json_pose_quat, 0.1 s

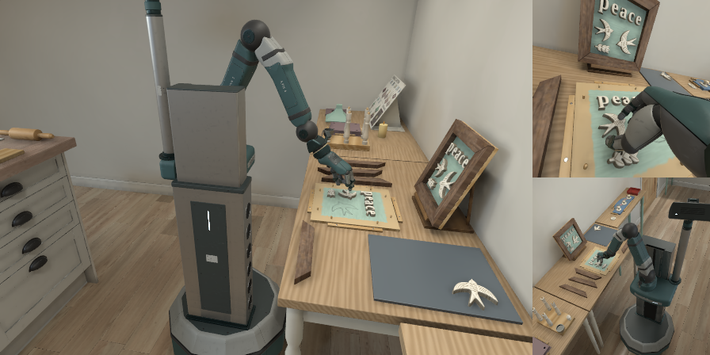R -25 -470 906, 26 -22 -94, -62 -79 1, 22, tips 15 21 124, 15 73 126, 7 44 74. Base. Camera -1127 -418 1432, 89 19 -42, 21 -98 1
{"arm": {"position": [-0.025, -0.470, 0.906], "rotation": [0.063, 0.931, -0.321, 0.164], "gripper": 0.022, "thumb": [0.015, 0.021, 0.124], "index": [0.015, 0.073, 0.126], "middle": [0.007, 0.044, 0.074]}, "base": [0.000, 0.000, 0.000]}

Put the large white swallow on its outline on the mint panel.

{"arm": {"position": [-0.017, -0.484, 0.914], "rotation": [0.055, 0.951, -0.274, 0.134], "gripper": 0.031, "thumb": [0.015, 0.013, 0.124], "index": [0.015, 0.081, 0.125], "middle": [0.006, 0.044, 0.074]}, "base": [0.000, 0.000, -0.001]}
